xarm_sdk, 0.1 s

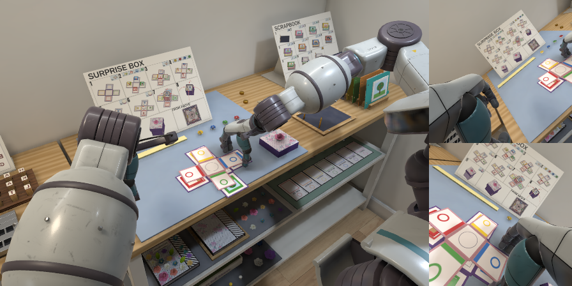R 706 -10 850, 2 0 -100, 100 1 2, 74, tips 21 11 153, 29 105 155, 5 105 155. L 603 401 1029, 0 0 -100, -99 17 0, 35, tips 23 -20 140, 23 -96 142, 9 -54 93. Base. Camera 67 549 1548, 64 -47 -61, -59 -81 0
right.set_servo_cartesian([705.6, -10.2, 849.5, 178.9, 0.1, 90.9])
right.set_gripper_position(531)
right.move_thumb(21.0, 10.8, 153.1)
right.move_index(29.5, 105.5, 154.9)
right.move_middle(5.5, 105.5, 154.9)
left.set_servo_cartesian([602.6, 401.1, 1029.0, 179.9, 0.1, -99.7])
left.set_gripper_position(251)
left.move_thumb(23.2, -19.6, 139.8)
left.move_index(23.0, -96.0, 141.8)
left.move_middle(8.8, -54.2, 93.1)
base.move(0.0, 0.0, 0.0)

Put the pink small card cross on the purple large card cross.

right.set_servo_cartesian([706.8, -9.6, 847.6, 177.9, 0.1, 89.1])
right.set_gripper_position(411)
right.move_thumb(21.0, 20.7, 153.1)
right.move_index(29.5, 96.5, 154.9)
right.move_middle(5.5, 95.5, 154.9)
left.set_servo_cartesian([602.7, 401.2, 1028.9, 179.9, 0.1, -99.7])
left.move_thumb(22.8, -19.6, 140.0)
left.move_index(22.8, -95.9, 141.8)
left.move_middle(8.8, -54.2, 93.2)
base.move(0.0, 0.1, 0.0)
